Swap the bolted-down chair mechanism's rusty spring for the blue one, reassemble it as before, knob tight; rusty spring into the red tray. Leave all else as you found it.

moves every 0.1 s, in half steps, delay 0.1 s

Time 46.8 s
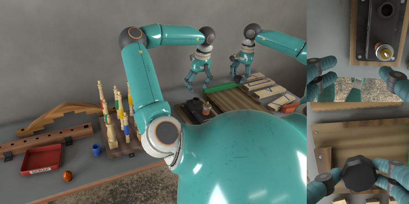C538 R612634477499600499469500595038t500472645i512527646m488527646e668591430 L555630445500600500594501535054t500536646i512465647m488465647e485563413

R515500511502510499500 L558556515e555526529
R503500503 L544558512e542528523
L531544507e530520515
L517528504
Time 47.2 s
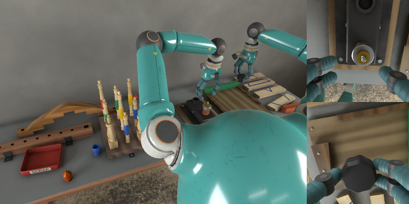C538 R616634479500600500475500597038t500472645i512527646m488527646e669590429 L567642448499600500594501535054t500536646i512465647m488465647e499568420

L507512501
hold
L500500500
hold
L500502500t500499500i500501500m500501500
L500510500
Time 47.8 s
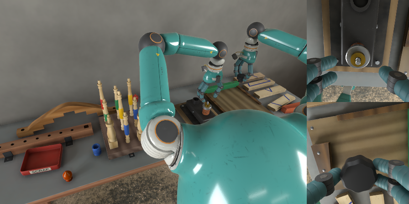C538 R616634479500600500475500597038t500472645i512527646m488527646e669590429 L569644448500600500594500535054t500536646i512465647m488465647e501570421

L500518500
L503530501
L503538501
L500538500
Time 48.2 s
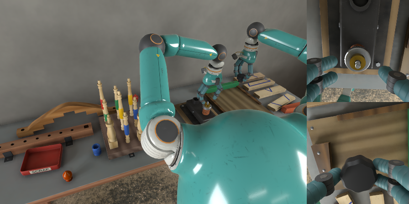C538 R616633479500600500475500597038t500472645i512527646m488527646e669590429 L569648448500600500594500535053t500535646i512466647m488466647e501572422

L500534500t500496500i500504500m500504500
L500526500t500495500i500505500m500505500
L500518500t500495500i500505500m500505500
L500510500t500495500i500505500m500505500
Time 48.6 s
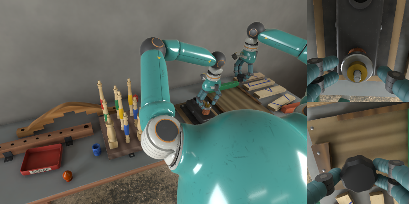C538 R616634479500600500475500597038t500472645i512527646m488527646e669590429 L569656448500600500594500535048t500533646i512468647m488468647e502576423

Lt500495500i500505500m500505500
L500500500500498500500t500495500i500505500m500505500
Lt500499500i500505500m500505500
Lt500496499i500503499m500503499
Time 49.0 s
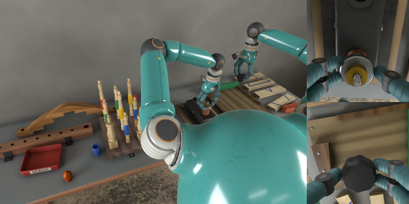C538 R616634479500600500475500597038t500472645i512527646m488527646e669590429 L569657448500600500593500536038t500528646i512473647m488473647e502576424

Lt500489497i500507498m500508498
L500498500t500481494i500512496m500512496
L500492500m500513496
L500480500t500481494i500514496m500514496
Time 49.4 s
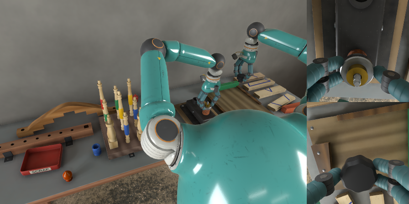C538 R616634479500600500475500597038t500472645i512527646m488527646e669590429 L569657448500600500593500536036t500527646i512474646m488474647e502576424

L500466500t500482494
L500454500t500487496i500509498m500510497
L498450505t500486496i500510498m500512497
L496454512t500484495i500512497m500513497
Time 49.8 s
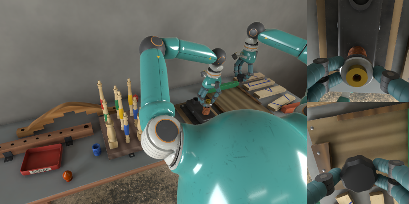C538 R616634479500600500475500597038t500472645i512527646m488527646e669590429 L569650448500600500593500536035t500527645i512475646m488474647e501573422

L489472526t500482494i500513496m500515496
L483490542e500500500
L483512546
L486530538
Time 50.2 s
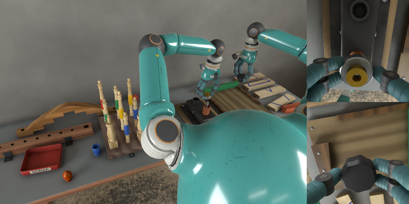C538 R616633479500600500475500597038t500472645i512527646m488527646e669590429 L567644454500600500593500536035t500526645i512475646m488474647e501572422

L490552524
L496566512
L499570503
L500564500
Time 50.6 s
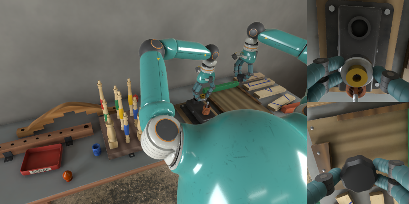C538 R616634479500600500475500597038t500472645i512527646m488527646e669590429 L565654460500600500593500536035t500526645i512475646m488474647e501578424

L500550500
L500536500
L500520500
L500510500
